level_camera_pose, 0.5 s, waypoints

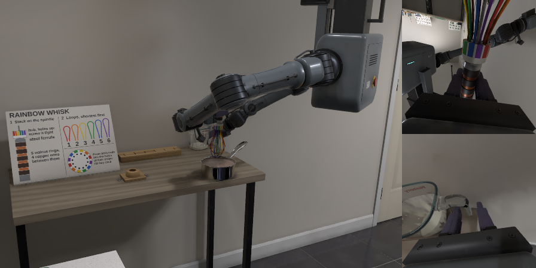R 72 559 2037, -55 56 62, 74 -1 67, 36. L 92 337 1609, 75 -8 66, -66 -2 75, 31. Base. Camera 617, 0 26 96, 100 -2 0
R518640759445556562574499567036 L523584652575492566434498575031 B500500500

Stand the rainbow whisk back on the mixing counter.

R527627749445556562574499567060 L523584652575492566434498575000
